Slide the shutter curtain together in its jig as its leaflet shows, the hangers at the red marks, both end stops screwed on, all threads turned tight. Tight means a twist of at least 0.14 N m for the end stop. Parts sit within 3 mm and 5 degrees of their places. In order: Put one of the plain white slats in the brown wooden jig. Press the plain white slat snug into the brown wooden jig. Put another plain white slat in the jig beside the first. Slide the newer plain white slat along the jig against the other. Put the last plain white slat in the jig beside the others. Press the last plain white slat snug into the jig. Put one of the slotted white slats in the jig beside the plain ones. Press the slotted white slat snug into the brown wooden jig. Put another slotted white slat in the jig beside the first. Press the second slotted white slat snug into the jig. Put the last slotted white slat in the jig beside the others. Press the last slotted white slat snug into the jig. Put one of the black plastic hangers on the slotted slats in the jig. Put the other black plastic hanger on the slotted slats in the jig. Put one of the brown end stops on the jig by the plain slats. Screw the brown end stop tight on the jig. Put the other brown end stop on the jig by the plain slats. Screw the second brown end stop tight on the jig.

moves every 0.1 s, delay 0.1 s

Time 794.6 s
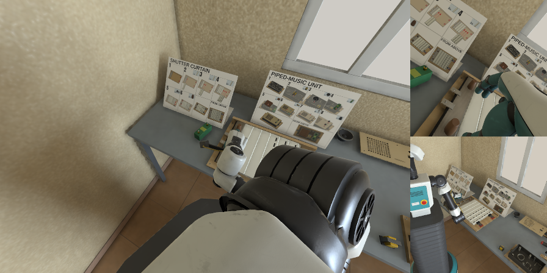C554 R522653349499594533539470587069t515505624i524589626m506589625r490540566l479539560e568621253 E458554

R499491495508493497500
R499490494509493497500
R499491495508493497500
R498495497
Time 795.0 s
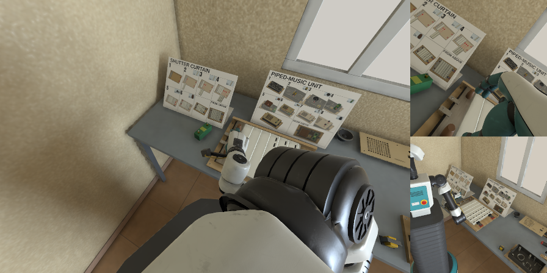C554 R522649347499589545528457586069t515505624i524589626m506589625r490540566l479539560e574616248 E458554

hold
hold
hold
hold
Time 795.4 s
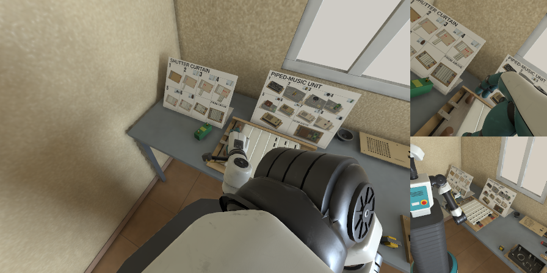C554 R522648347498588547525455586069t515505624i524589626m506589625r490540566l479539560e574616247 E458554

hold
R498499500
hold
R498499501
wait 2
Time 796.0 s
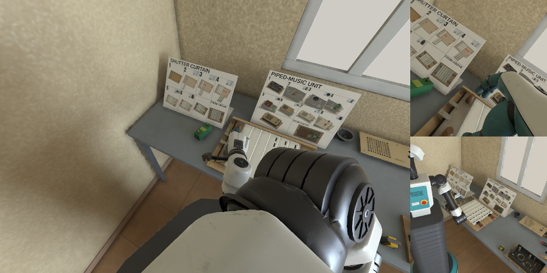C554 R522648347498588547525455586069t515505624i524589626m506589625r490540566l479539560e574616247 E458554

R500499500500505503500
R501498499500510507500
R502498499501513509500
R503498499501515510500
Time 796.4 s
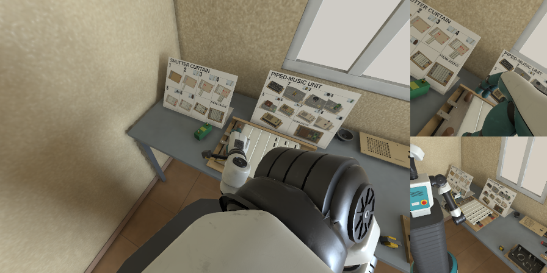C554 R523648347497588547536457583069t515505624i524589626m506589625r490540566l479539560e572617247 E458554

R504499499500515510500
R503498500500515510500
R503499500500513509500
R502499500500512508500
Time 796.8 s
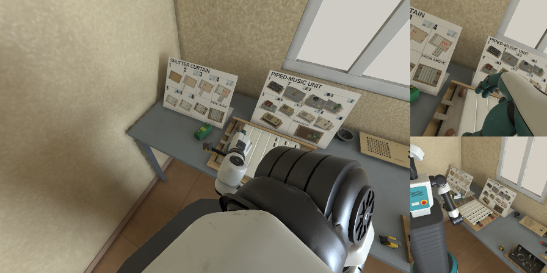C554 R525648347494587549558463573069t515505624i524589626m506589625r490540566l479539560e567620246 E458554

R502499499499512508500
R502498499499513508500
R503498500500513509500
R503499500500514510500
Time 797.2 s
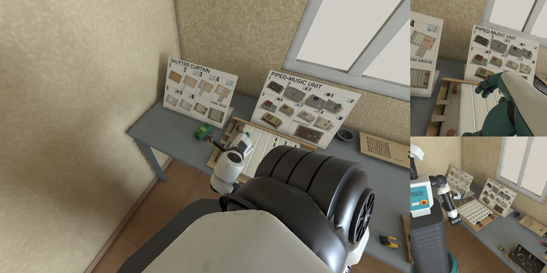C554 R526648347492587549574472561069t515505624i524589626m506589625r490540566l479539560e563622247 E458554

R503499500499514510500
R503499500499513509500
R503499499499512508500
R502499499499511508500
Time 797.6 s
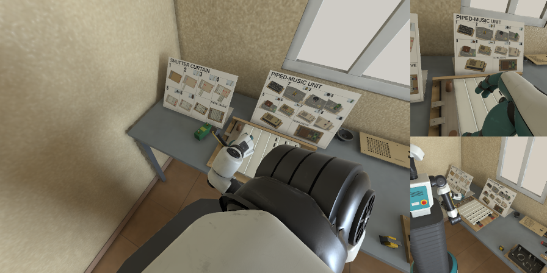C554 R528648346489586551588485544069t515505624i524589626m506589625r490540566l479539560e561624250 E458554

R502499499499512509500
R503499500499514510500
R503499500498515510500
R503499500498514510500
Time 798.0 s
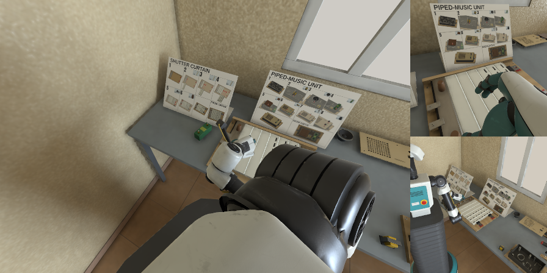C554 R530648346487585552596497529069t515505624i524589626m506589625r490540566l479539560e561625253 E458554

R503499499498513510500
R503499499499512509500
R501499499499507505500
R499499500
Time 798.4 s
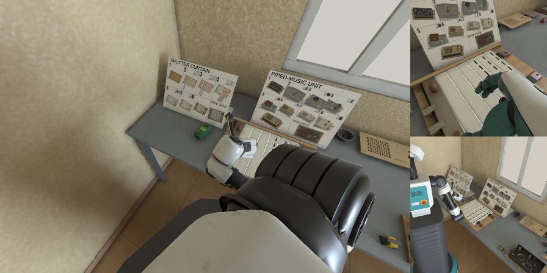C554 R531648346485584553599511512069t515505624i524589626m506589625r490540566l479539560e564624259 E458554

hold
R498499500500500500500
hold
hold
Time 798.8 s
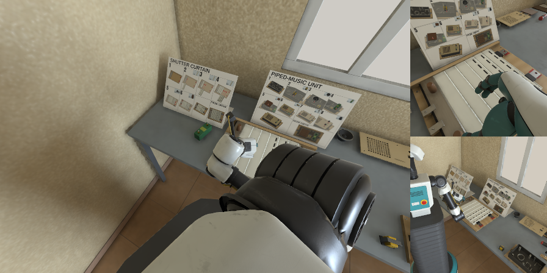C554 R531648346485584552599511511069t515505624i524589626m506589625r490540566l479539560e564624260 E458554

hold
hold
hold
hold
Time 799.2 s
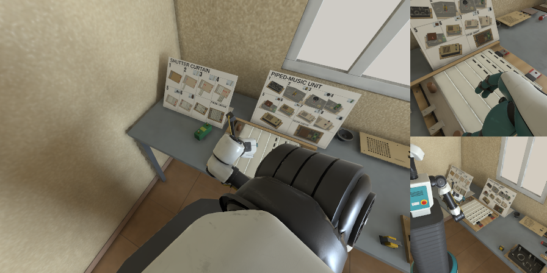C554 R531648346484584552599511511069t515505624i524589626m506589625r490540566l479539560e564624260 E458554

done
